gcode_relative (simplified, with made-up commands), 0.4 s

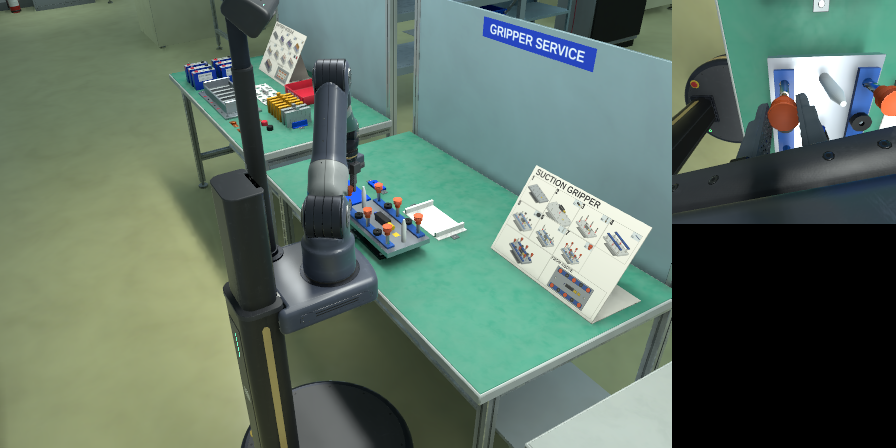R 326 376 153, 0 0 -100, 96 27 0, 27. Base. Camera -483 -1179 1140, 37 76 -54, 88 -46 -5

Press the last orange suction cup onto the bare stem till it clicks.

G91 G1 X0.1 Y-1.4 Z-2.1 A0.0 B0.0 C0.0 S0.2
